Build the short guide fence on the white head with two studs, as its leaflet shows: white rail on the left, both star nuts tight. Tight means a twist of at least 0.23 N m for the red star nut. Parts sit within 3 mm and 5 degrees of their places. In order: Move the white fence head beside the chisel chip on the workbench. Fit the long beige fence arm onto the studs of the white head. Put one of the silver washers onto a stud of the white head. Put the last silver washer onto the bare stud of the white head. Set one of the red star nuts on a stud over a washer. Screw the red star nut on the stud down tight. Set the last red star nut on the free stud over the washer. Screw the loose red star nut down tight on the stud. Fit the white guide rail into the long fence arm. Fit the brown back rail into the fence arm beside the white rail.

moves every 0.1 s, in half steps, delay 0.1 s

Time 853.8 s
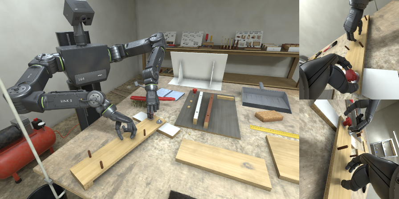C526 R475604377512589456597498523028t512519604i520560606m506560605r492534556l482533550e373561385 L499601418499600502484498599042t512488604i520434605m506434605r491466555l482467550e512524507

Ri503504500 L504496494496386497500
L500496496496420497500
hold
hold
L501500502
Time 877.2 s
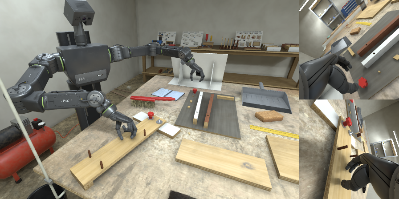C526 R475604377512589456597498523028t512519604i520559606m506560605r492534556l482533550e373561385 L579587505501600500407500538042t513488604i520434605m505433605r492467555l482467550e503544567

L500580509
L499578507
L497566504
L498550501
L498530501
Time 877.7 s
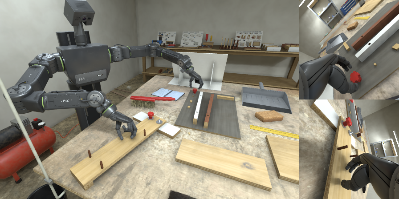C526 R475604377512589456597498523028t512519604i520559605m506560605r492534556l482533550e373561385 L579603507500600500407500538042t513488604i520434605m505433605r492467555l482467550e503545567

hold
hold
hold
Lt500497500i500503500m500502500
Lt500495500i500505500m500505500
hold
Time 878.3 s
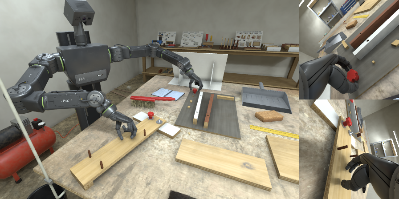C526 R475604377512589456597498523028t512519604i520559605m506560605r492534556l482533550e373561385 L579605507500600500407500538039t513487604i520435605m505434605r492467555l482467550e504545567

Lt500496500i500505500m500505500
Lt500497500i500504500m500505500
Lt500497500i500504500m500505500
Lt500497500i500504500m500505500
Ri503505500 Lt500497500i500504500m500505500
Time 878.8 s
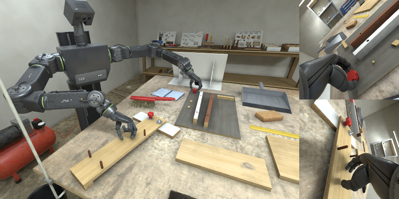C526 R475604377512589456597498523028t512519604i520559605m506560605r492534556l482533550e373561385 L579605507500600500407500538027t513482604i520442605m505442605r492467555l482467550e504545567

Lt500501500i499500500m500501500
Lt500493499i499503499m500503499
Lt501485496i499506498m500506497r500500498l501499498
Lt501481495i499508498m500508497
Ri503504502 Li499508498m500508497r500500497
Lt501482495i499510497m499510496l500500498
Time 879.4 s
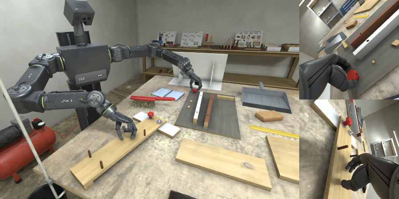C526 R475604377512589456597498523029t512519604i520560605m506560605r492534556l482533550e373561385 L579605507500600500407500538023t513479604i520444605m505444605r492467553l482466548e504545567

Lr500500498
Li499509498r500500498l500500498
hold
Lm500509497r500500498l500499498
hold
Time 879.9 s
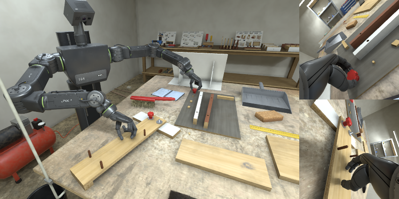C526 R475604377512589456597498523028t512519604i520559605m506560605r492534556l482533550e373561385 L579605507500600500407500538023t513479604i520444605m505444605r492467550l482466545e504545567

L497492499
L497478499r500499499l500499498
L499454498
L499424498
L495400494r500499499
L488384484500498500500
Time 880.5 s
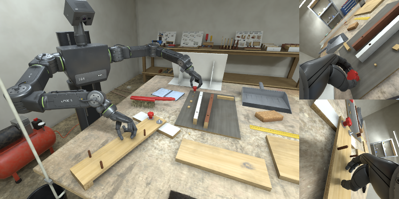C526 R475604377512589456597498523028t512519604i520559605m506560605r492534556l482533550e373561385 L579599507500600500407500538023t513479604i520444605m505444605r492466548l482465543e503545568

L472398460
L450430429
L433464404501498502500r499499499
L425486392
L423496388500496500500
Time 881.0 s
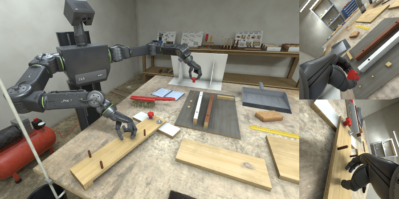C526 R475604377512589456597498523028t512519604i520559606m506560605r492534556l482533550e373561385 L572581497500600500407500537023t513479604i520444605m505444605r492465547l482465542e504543566

L422500387e528486444
L420500388500496500500e529480437
L420500388
L420500388
Ri504505500 L422500387500498500500
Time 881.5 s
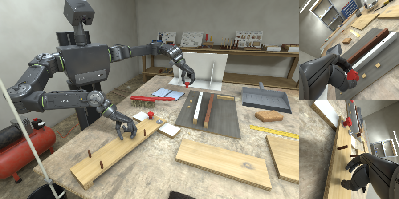C526 R475604377512589456597498523028t512519604i520559606m506560605r492534556l482533550e373561385 L555581473500600500406500534023t513479604i520444605m505444605r491464547l481465542e511540554

L420500388e525468401
L420500388500496500500e518450395
Ri503505501 L420498388e509436386
L421498389500496500500e498428378
L421498389e486424376
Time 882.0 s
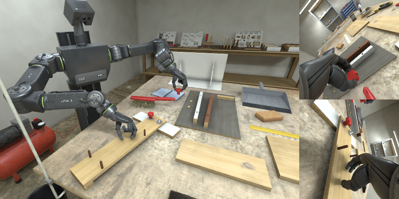C526 R475604377512589456597498523028t512519604i520560605m506560605r492534556l482533550e373561385 L538581449500600500405500532023t513479604i520444605m505444605r491464547l481465542e515532533

L423498388e471422369
Ri502504502 L421498389500498500500e462434367
L423498388500496500500e454448369
L424502390e452472374
L426510394498496501500e450492380
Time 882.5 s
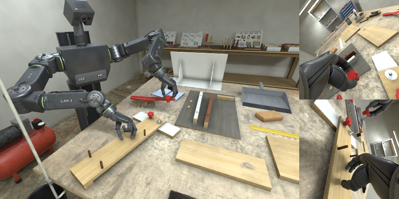C526 R475604377512589456597498523028t512519604i520560605m506560605r492534556l482533550e373561385 L522581425500600501405500530023t513479604i520444605m505444605r491464547l481465542e510517505

L438526415e452498401
L460544446e466506430
L482544478e482508462
L495530494e495510485
hold
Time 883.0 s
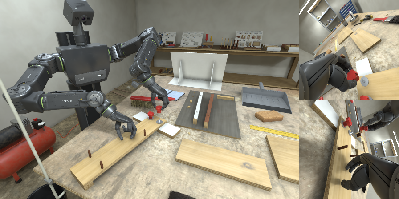C526 R475604377512589456597498523029t512519604i520560606m506560605r492534556l482533550e373561385 L510587409500600500404500528023t513479604i520444605m505444605r491464547l481465542e501516486

L500504500
hold
Ri502504500
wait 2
Ri503503501 L501500502
L502500504
hold
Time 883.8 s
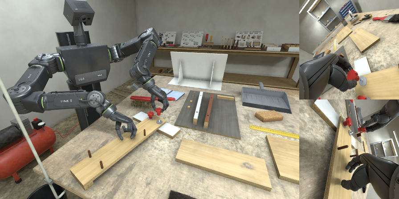C526 R475604377512589456597498523029t512519604i520560605m506560605r492534556l482533550e373561385 L510589409500600500404500528023t513479604i520444605m505444605r491464547l481465542e501517485

hold
hold
Ri502502501
hold
L500500500
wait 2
L499516498
L499530498
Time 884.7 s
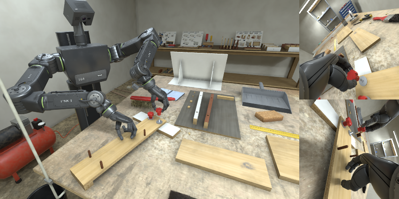C526 R475604377512589456597498523028t512519604i520560605m506560605r492534556l482533550e373561385 L511589409500600500404500528023t513479604i520444605m505444605r491464547l481465542e501517486

L499536498
L500530500
L501522502
L504514503
L504510503
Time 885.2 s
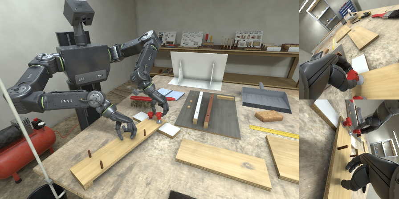C526 R475604377512589456597498523028t512519604i520560605m506560605r492534556l482533550e373561385 L511595409500600500404500528023t513479604i520444605m505444605r491464547l481465542e501520484

L504508503
L501508502
L500508500
hold
hold
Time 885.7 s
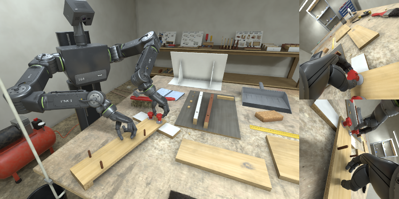C526 R475604377512589456597498523028t512519604i520560605m506560605r492534556l482533550e373561385 L511597409500600500404500528023t513479604i520444605m505444605r491464547l481465542e502521484

hold
Ri502502501 L498500501
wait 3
L500506500
L500510500500508500500
L499510498500542500500e522516527
L497506499500580500500e540522558
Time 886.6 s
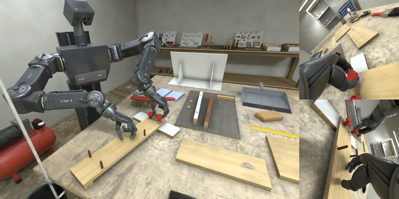C526 R475604377512589456597498523028t512519604i520560605m506560605r492534556l482533550e373561385 L511598409500600500404500529023t513479604i520444605m505444605r491464547l481465542e502522484

L498502501500608500500e551536582
L498502501500620500500
L496502502498624501500
L496502502498622501500
L496502502498618501500
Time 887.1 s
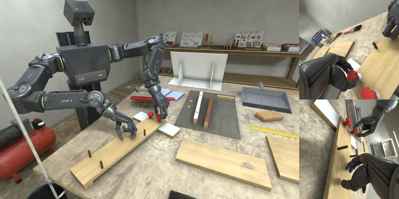C526 R475604377512589456597498523028t512519604i520559606m506560605r492534556l482533550e373561385 L511598409500600501448499585023t513479604i520444605m505444605r491464547l481465542e510527498

L497502499496612500500
L497502499496588502500
L498502501496554502500
hold
hold
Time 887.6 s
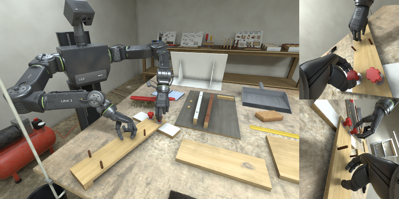C526 R475604377512589456597498523028t512519604i520559605m506560605r492534556l482533550e373561385 L511598409501600500517500599023t512479604i520444605m505444605r491464547l481465542e514536503

Ri503503500
hold
Lt501488497i500507498m500507497
Lt500497499i500502499m500502499
Lt500501500i500499500m500499500
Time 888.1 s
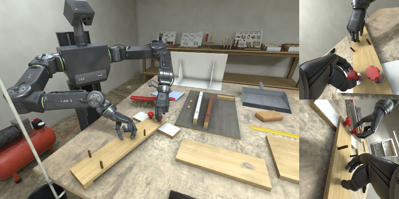C526 R475604377512589456597498523028t512519604i520560605m506560605r492534556l482533550e373561385 L511598409500600500520500598023t512479604i520444605m505443605r491464547l481465542e514537503

Ri502502501 Lt500501500i500498500m500499500
Lt500501500i500498500m500498500
L498500501t500502500i500498500m500498500
Lt500506500i500494500m500493500r500500501l500500501
Lt500509500i500491500m500490500r500501503l500501503
Ll501502505
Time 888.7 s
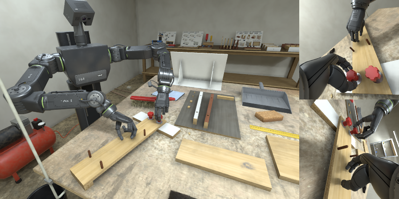C526 R475604377512589456597498523028t512519604i520560605m506560605r492534556l482533550e373561385 L511599409500600500520500598035t512484604i520437605m505437605r491464547l481465543e514537503

Ri502502502 Lm500496500r500501505l501503504
Ll501501504
Lr500500503l500500503
hold
Lr500500502l500500501
Ri503503500
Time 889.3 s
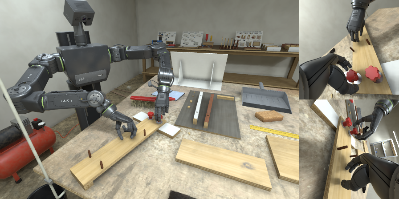C526 R475604378512589456597498523028t512519604i520559606m506560605r492534556l482533550e373561385 L511599409500600500520500598046t512490604i520432605m505431605r491466554l482467550e514537503

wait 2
Ri502503500
hold
Ri502503501 L495498494
L488496484
L494496478
L508498480
L522500480
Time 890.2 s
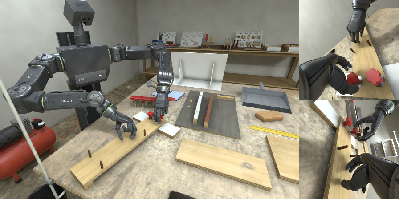C526 R475604377512589456597498523028t512519604i520560605m506560605r492534556l482533550e373561385 L510598407500600500520500598046t512490604i520432605m505431605r491466555l482467550e513537501

L524500477t500498501
L515500471
L503500465t499495501
L490500467t500493500
L480500472t501492500
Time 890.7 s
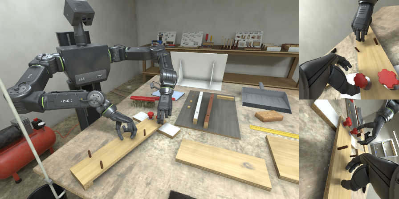C526 R475604377512589456597498523028t512519604i520559605m506560605r492534556l482533550e373561385 L513598402500600500520500598051t511495605i520432605m505431605r491466555l482467550e511540496

L469500482t503492500
L465500493t505493500
Ri503504501 L465500506t507496500
L469502518t508500500
L480502528t507504500
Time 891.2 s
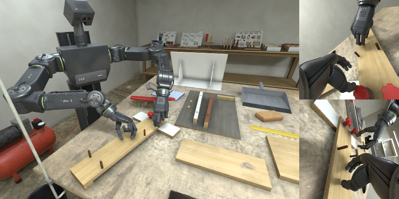C526 R475604377512589456597498523028t512519604i520559605m506560605r492534556l482533550e373561385 L508598398500600500521500598039t509483604i520432605m505431605r491466555l482467550e510539493

L492502533t505507501
L502502532t503509501
L514502529t500511501
L524502522t497511500
L530502512t494510500
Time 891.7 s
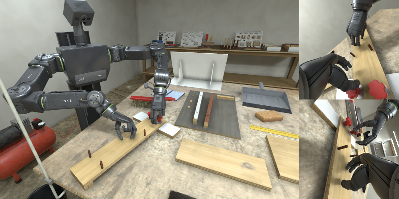C526 R475604377512589456597498523029t512519604i520560605m506560605r492534556l482533550e373561385 L506598403500600500520500598041t520485604i520432605m505431605r491466555l482467550e512538498

L531502500t492507500
L528502489t491503500
Ri502502500 L519500480t491498500
L510500471t493495500
Ri502503501 L498500470t495493500
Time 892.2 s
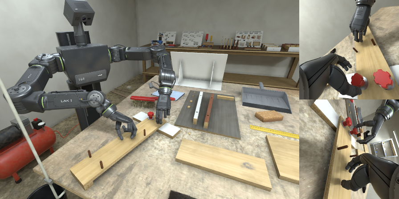C526 R475604377512589456597498523028t512519604i520559605m506560605r492534556l482533550e373561385 L512599403500600500520500598054t513498604i520432605m505431605r491466555l482467550e512540498

L486500471t498492500
L477500480t501491500e490492476
L470500488t504491500e494490487
L467500501t507492501e499490498
L466500512t509494501e503490512
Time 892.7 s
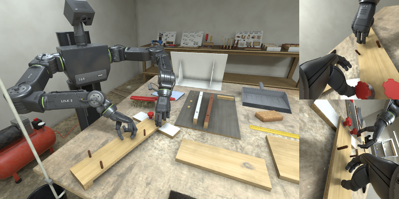C526 R475604377512589456597498523028t512519604i520559605m506560605r492534556l482533550e373561385 L511599398500600500520500598049t505493604i520432605m505431605r491466555l482467550e510540493

Ri502504501 L474500524t510499501e508492521
L486502531t509504501e510492524
L499504534t507508501
L510502530t504510501
L521502525t500512501
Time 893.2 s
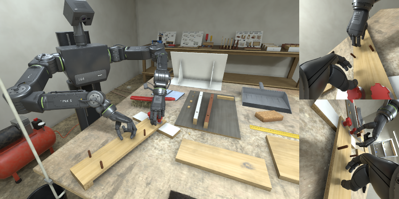C526 R475604377512589456597498523029t512519604i520561605m506560605r492534556l482533550e373561385 L506598402500600500520500598037t517481604i520432605m505431605r491466555l482467550e512538496

Ri502502501 L528502517t496511500
L527502509t494509500
Ri502502501 Lt493506500
Lt491502500
Lt491498499
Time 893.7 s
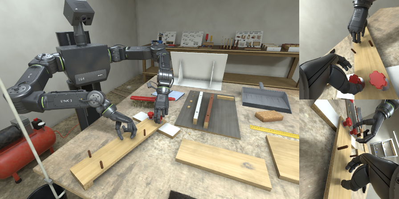C526 R475604377512589456597498523028t512519604i520560605m506560605r492534556l482533550e373561385 L510599405500600500520500598052t518496605i520432605m505431605r491466555l482467550e513539500

Lt494496499
Lt499495500
Lt501495500
hold
Lt502495500
L496500497t502495501
Ri503503500 Lt503494501
hold
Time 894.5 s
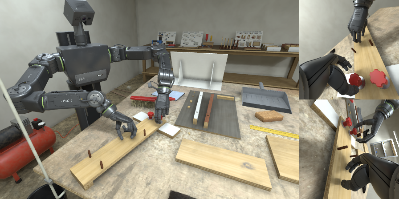C526 R475604378512589456597498523028t512519604i520559605m506560605r492534556l482533550e373561385 L511599405500600500520500598049t510493604i520432605m505431605r491466555l482467550e513539500

L497500499t503492500
Ri503503501 Lt504492500
Lt504491500
L498500496
L506500490t504491499
Ri503504501 L512500483t504490499
L512500474
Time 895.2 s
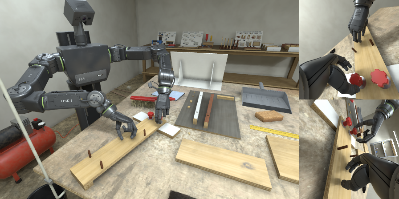C526 R475604377512589456597498523028t512519604i520559605m506560605r492534556l482533550e373561385 L511599405500600500520500598049t513494605i520432605m505431605r491466555l482467550e513539499

L505500469t501488499
L494500465t501486499
Ri502504502 L482500469t503485499
L472500478t506487500
L466498490t507493500
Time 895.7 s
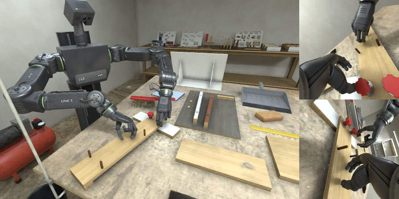C526 R475604377512589456597498523028t512519604i520559605m506560605r492534556l482533550e373561385 L512599399500600500521500598040t510484603i520432605m505431605r491466555l482467550e511541494

L468500502t506500501e499486503
L472502511t503505501
L481500520t498509501
Ri503504500 L489500528t497508500
L502500530t496509500
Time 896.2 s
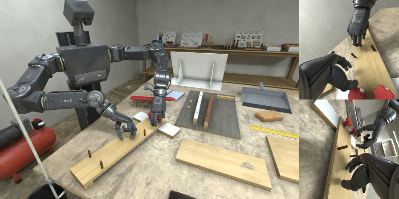C526 R475604377512589456597498523028t512519604i520560606m506560605r492534556l482533550e373561385 L506599400500600500520500598038t516482604i520432605m505431605r491466555l482467550e511538494

L512502530t496510500
L525502523t495511500
Ri502502501 L531502514t493511500
L535500503t492509500
L531500491t491503500
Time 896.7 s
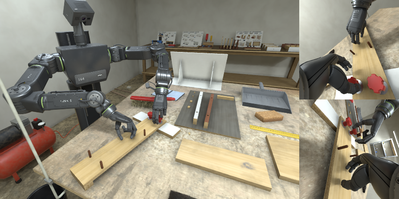C526 R475604377512589456597498523029t512519604i520560605m506560605r492534556l482533550e373561385 L509599405500600500520500598051t516495604i520432605m505431605r491466555l482467550e513538499

L523500480t493498500
L511500472t496495500
L500500469t502495500
L489500472t504494500
L480500478t506492500e489494474
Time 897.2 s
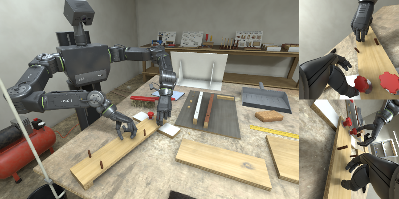C526 R475604377512589456597498523028t512519604i520559605m506560605r492534556l482533550e373561385 L513599401500600500520500598053t507497604i520432605m505431605r491466555l482467550e511541495

L471500485t507492500
L465500497t509493501
L464500509t511495501
L472502520t511500501
Ri502504500 L483502528t508505501
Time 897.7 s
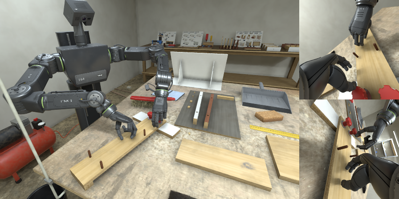C526 R475604377512589456597498523028t512519604i520560605m506560605r492534556l482533550e373561385 L507599398500600500521500598038t513482604i520432605m505431605r491466555l482467550e510539493

L497502530t504507500
L502502532t501508500
L498500532t498507500
Ri502503501 L490500529t496505500
L500500527t495503500
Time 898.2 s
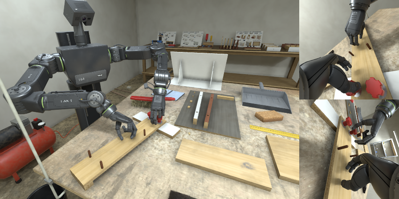C526 R475604377512589456597498523028t512519604i520560604m506560605r492534556l482533550e373561385 L506599405500600500520500598046t518490604i520432605m505431605r491466555l482467550e512537499

Ri502503502 L514500520t496499500
L529498515
L532500507
L521500503
L512500501
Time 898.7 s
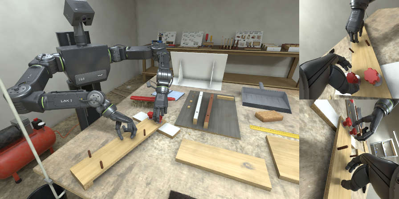C526 R475604378512589456597498523028t512519604i520559605m506560605r492534556l482533550e373561385 L510599408500600500520500598046t513490604i520432605m505431605r491466555l482467550e514538503

Ri503504501
hold
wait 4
L498502501
L499504503500494500500
L499504503500464500500e497470499
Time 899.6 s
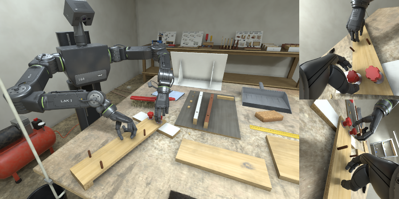C526 R475604377512589456597498523028t512519604i520559606m506560605r492534556l482533550e373561385 L511599408500600500520500598046t513490604i520432605m505431605r491466555l482467550e514539503

L498502501500430500500
L498502501500406500500
L497500499500396500500
L499498498499392498500e480468459
Ri502504500 L501498497499390498500
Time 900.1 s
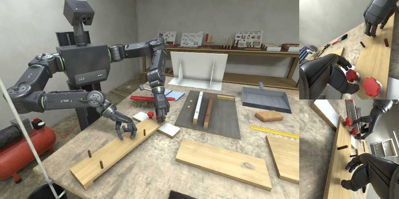C526 R475604377512589456597498523028t512519604i520560606m506560605r492534556l482533550e373561385 L510600409499600501465499594046t513490604i520432605m505431605r491466555l482467550e512530501

L502498499498390496500e472488438
L502498499499390498500
Ri502504501 L500498500499390498500e460500419
L498500501501396497500e451488417
L498500501501426497500
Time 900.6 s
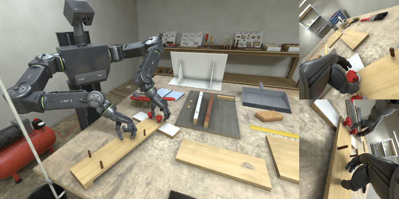C526 R475604377512589456597498523028t512519604i520560605m506560605r492534556l482533550e373561385 L511600408499600499412499547046t513490604i520432605m505431605r491466555l482467550e507527489

hold
L498500501502486499500
Ri502503502
hold
hold
hold
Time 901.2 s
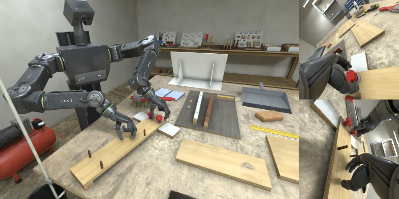C526 R475604378512589456597498523028t512519604i520559606m506560605r492534556l482533550e373561385 L511600408500600500401500516046t513490604i520432605m505431605r491466555l482467550e501526481

hold
L501500502
hold
Ri502504500
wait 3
Lt500497500i500503500m500503500
Lt500495500i500505500m500505500
Lt499495500i500505500m500505500
Lt499496500i500505500m500505500
Lt500496500i500505500m500505500
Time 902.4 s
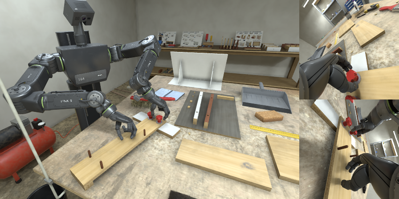C526 R475604377512589456597498523028t512519604i520560605m506560605r492534556l482533550e373561385 L511600409500600500401500516037t513486604i520437605m505436605r491466555l482467550e502526481

Lt500496500i500505500m500505500
Lt500496500i500505500m500505500
Lt500496500i500505500m500505500
Lt500496500i500505500m500505500
L500500500t500496499i500502499m500502499
Ri502503502 Lt501485496i499507498m500507497r500500499l501500499
